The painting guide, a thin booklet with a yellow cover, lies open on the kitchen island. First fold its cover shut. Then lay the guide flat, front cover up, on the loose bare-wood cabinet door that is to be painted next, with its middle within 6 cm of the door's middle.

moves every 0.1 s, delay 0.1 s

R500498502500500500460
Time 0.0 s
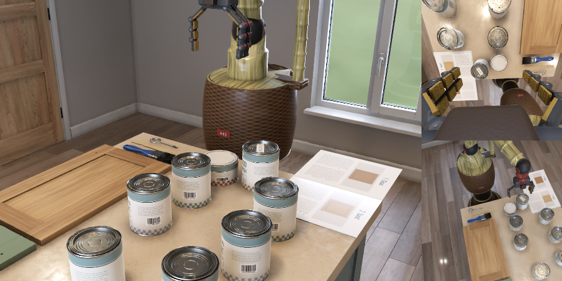C523 R507569555501600500417500556132e527482658

R503502505500500499460
R508507509499500497460
R516515516498501494500
R523520522498501492500
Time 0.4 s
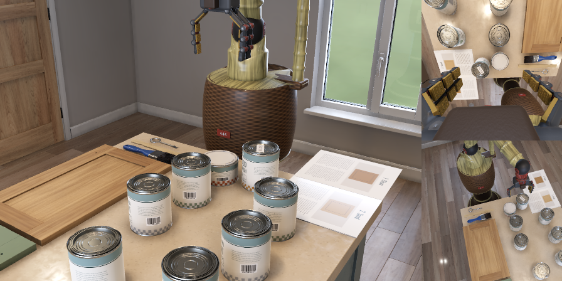C523 R511573558505600499418504557131e528481661

R528526527498501490500
R531530528497501489460
R532532529497501488460
R533532529497501487460
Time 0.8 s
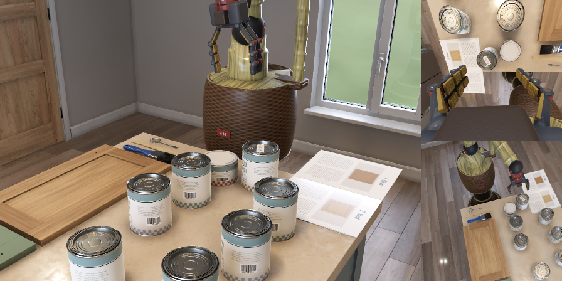C523 R525587571521598495421520557097e530478669

R533531530497502487465
R533531530497502487500
R533531530497501488500
R534531531498501488500
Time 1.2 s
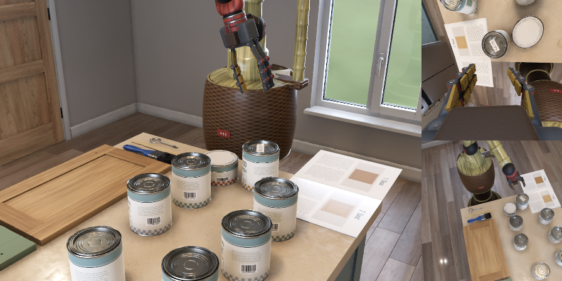C523 R537599581536593491426534558066e530477674

R534531531498501487500
R533531530497501487500
R533531530497501487500
R533531530497502488500
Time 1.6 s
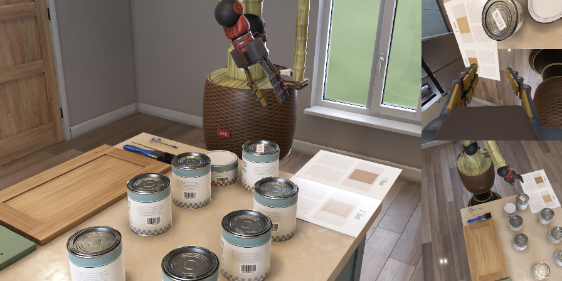C523 R551613593551585487434548558066e531479675

R533531529497502488500
R533531529497501487500
R533532529497501487500
R533533529497501488500
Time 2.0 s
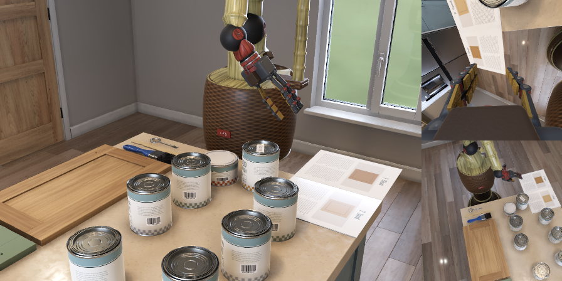C523 R565627605564575483445560558066e530485671

R532533528497501489500
R530533527497501489500
R526535523497501490500
R522537519498501492500
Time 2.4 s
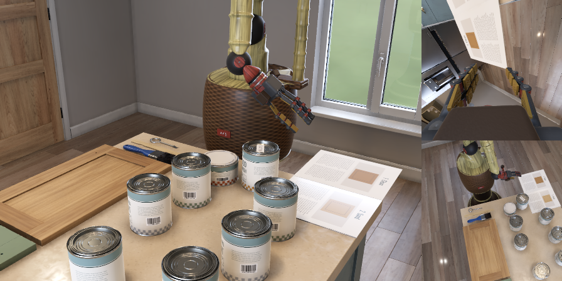C523 R578644617575563479457570556066e531498662

R516538513498501495500
R511538508
R507533505
R505524503
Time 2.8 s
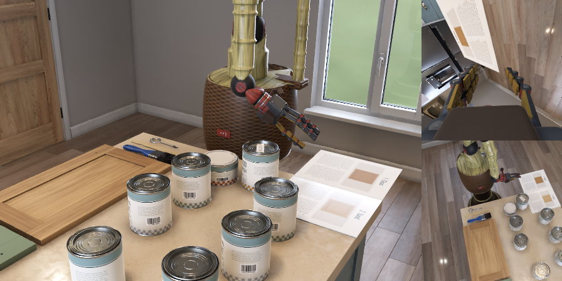C523 R583659620577560478459572556066e531513652

R502513502
R501504501
R500500502500500500500
hold
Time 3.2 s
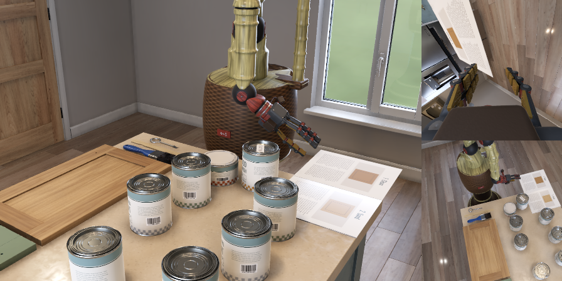C523 R583661620577560478459572556066e532516649

hold
R504499497
R511502492500500499500
R518504487
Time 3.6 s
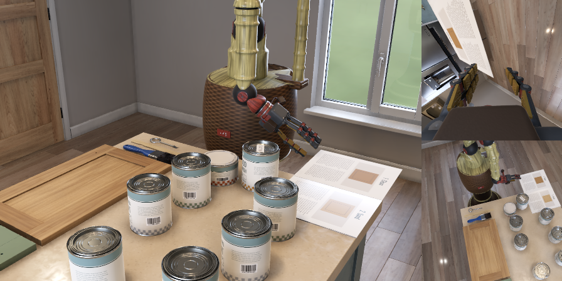C523 R585662618577560478459572556066e533517648

R521506483499500498500
R520499482500502498500
R515489484503504498500
R506475486507507498500
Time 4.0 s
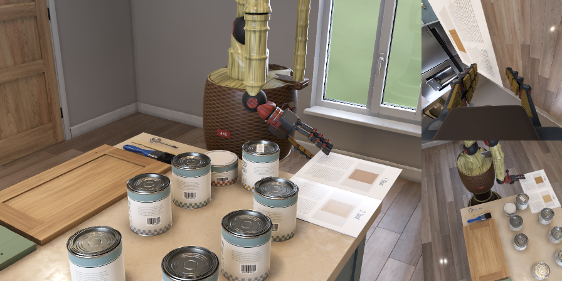C523 R594662610578558478462572558066e539519646

R497464489510510498500
R491460489512513499500
R489463488513514499500
R488468486513513499500
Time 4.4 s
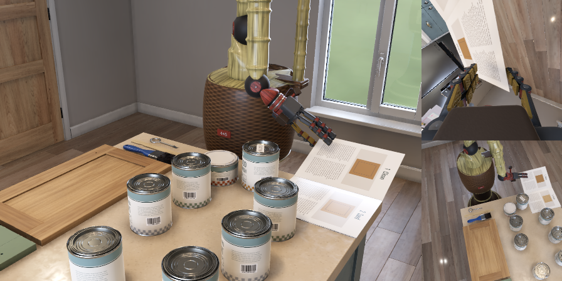C523 R590646605574562474477560577066e539505653

R487472484513513498500
R486475482513514498500
R485477482513514499500
R484478482513514500500
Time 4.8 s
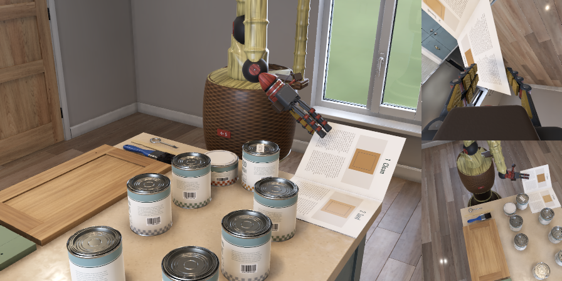C523 R585637598570565472493546588066e537496658

R483480481513515500500
R483482479512515500500
R483484478512515501500
R482485477512515501500
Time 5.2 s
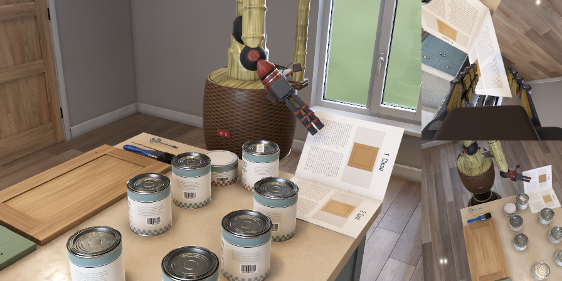C523 R577630587563572470515527595066e536489660

R482485475512515501500
R483485473512515502500
R484486471511515503500
R485489469511515503500
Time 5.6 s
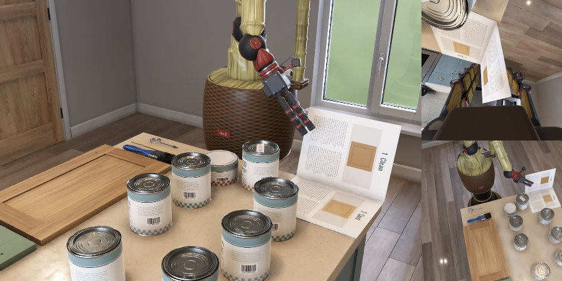C523 R571625577555578470533513594066e536486659

R485492465512515504500
R486498461513514504500
R488505458513513504500
R489513458513511504500
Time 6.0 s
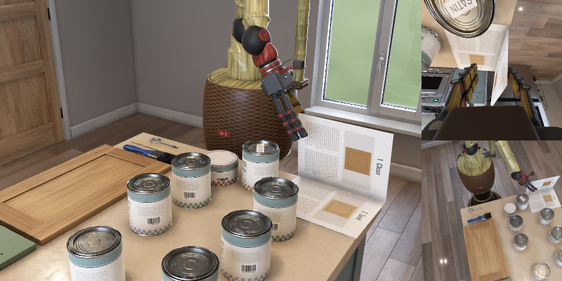C523 R565626558544587477552496585066e537488649

R487518459511509503500
R485522464508506502500
R483524470506504502500
R484524475
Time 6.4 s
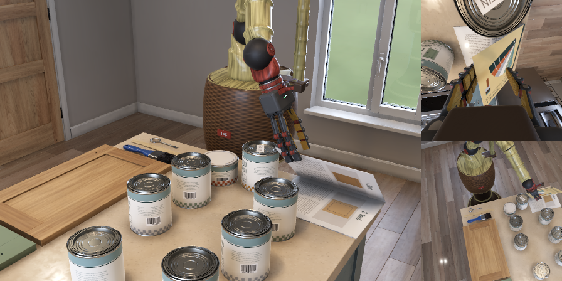C523 R560635544540590485558488581066e535500633

R485523478501501501500
R487513481500499503500
R488499483498497505500
R497492490497493507500
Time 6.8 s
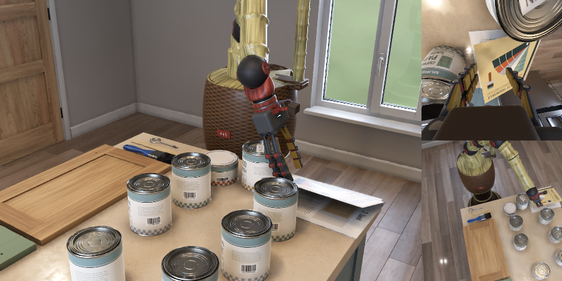C523 R554640534536592487556490582066e534509626

R507495502499488508500
R515500509501484509500
R517502511502482508500
R517504511503482508500
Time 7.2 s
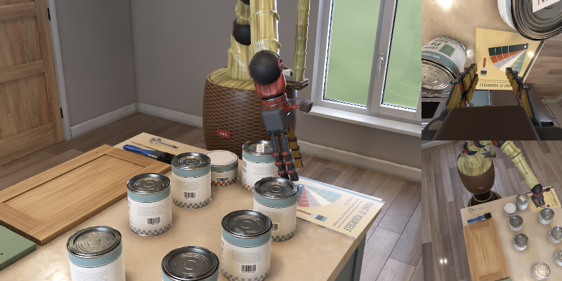C523 R559641536528596494539494592066e539509625

R517505511503482508500
R517506512502482508500
R517508512502482507500
R517509512502482507500
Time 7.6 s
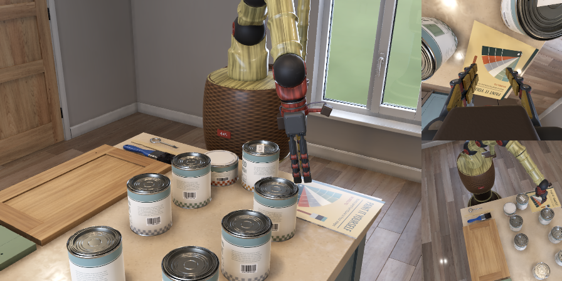C523 R567645541516599504512494599066e547512623

R517512511503482508500
R517515511503483508500
R517518511503483507500
R515517511502484507500
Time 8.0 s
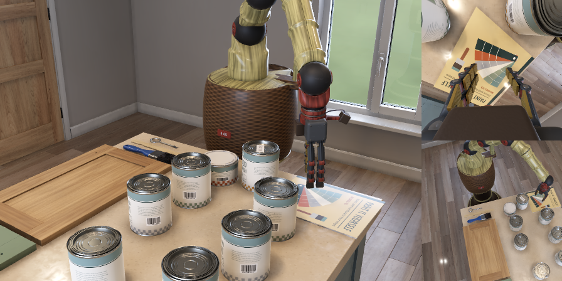C523 R574651544505599510490490599066e555517621

R512515510501486506500
R508508506500491504500
R503502504
R500498502500499500500
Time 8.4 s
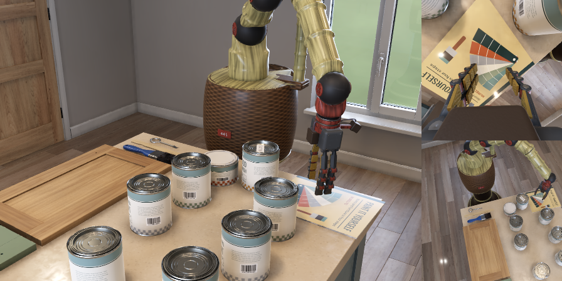C523 R577656547497599512477488597066e560520620

hold
hold
R501503501
R503510501
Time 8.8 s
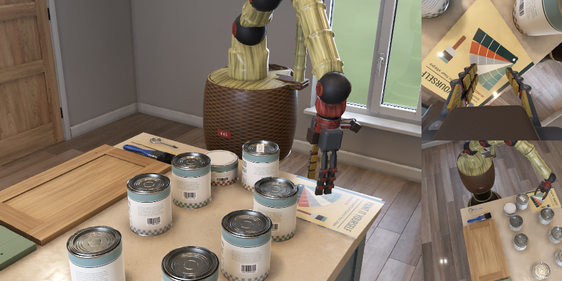C523 R577656547497599512477488597066e561521620

R504516502
R504518501500499500500
R507514507
R512506517
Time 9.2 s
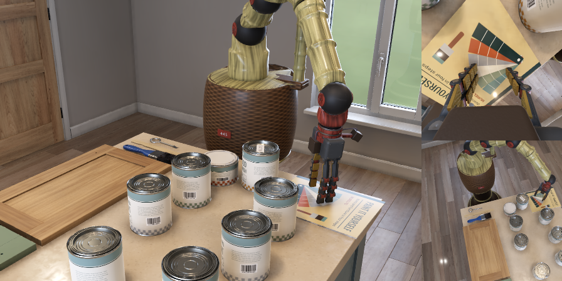C523 R579663547497599512476488596067e562525618

R516503527
R518504531
R517501529
R515496526
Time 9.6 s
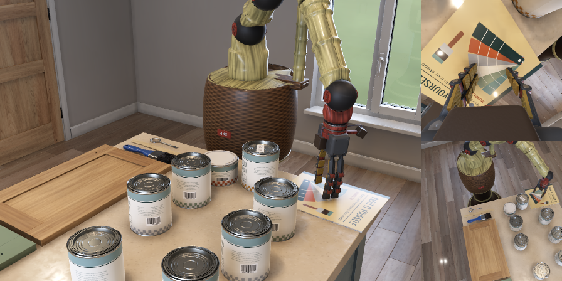C523 R586663557497599510476489597067e566520622

R510490520498499499500
R506483514492497497500
R503481511487496495500
R503485511484496495500
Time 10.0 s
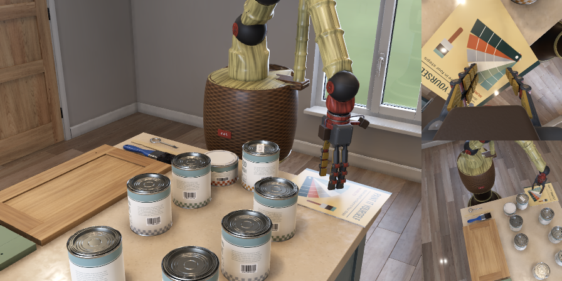C523 R589658563501600497472503596066e566510631

R503490512482496494500
R504492512482495494500
R504493513482496494500
R505492513481497494500
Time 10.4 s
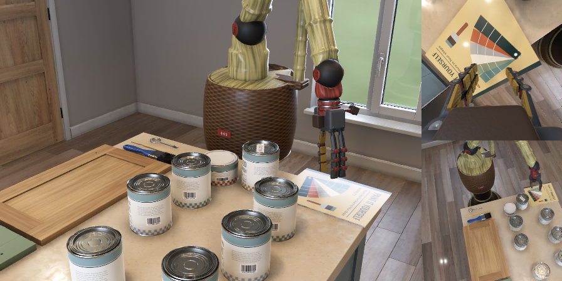C523 R591655567509596474468527591066e564501640

R504493516481497494500
R505493517482497493500
R505494518482498493500
R505495518481498492500
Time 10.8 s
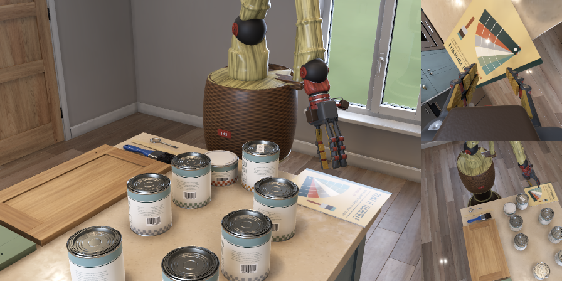C523 R593653574521583448470556577066e564498647

R505497519481498492500
R505498520482498492500
R505499519482498492500
R504501519482498492500
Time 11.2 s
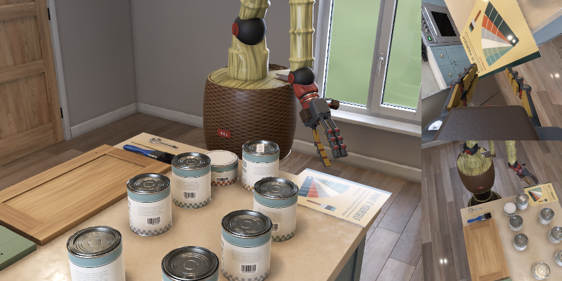C523 R594652581530566431475575561066e567503646

R504501518483498493500e514534481
R503501516485498494500
R502500511490498496500
R501500505495499498500
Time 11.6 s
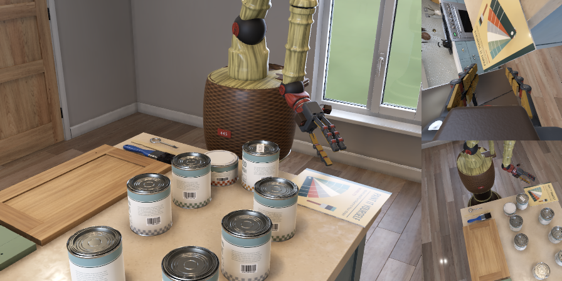C523 R595653587536548420480588544066e571515641

R500499502
hold
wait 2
R500498501
R500497502
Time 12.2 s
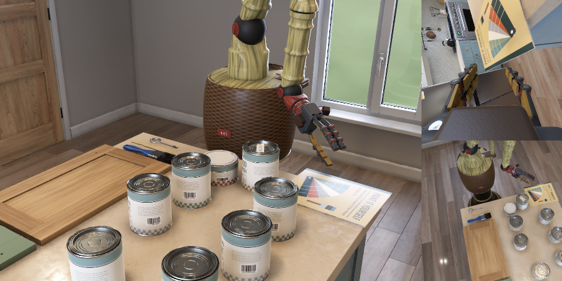C523 R595653587537547420480588543066e571516640

hold
hold
hold
R500505502495502498462
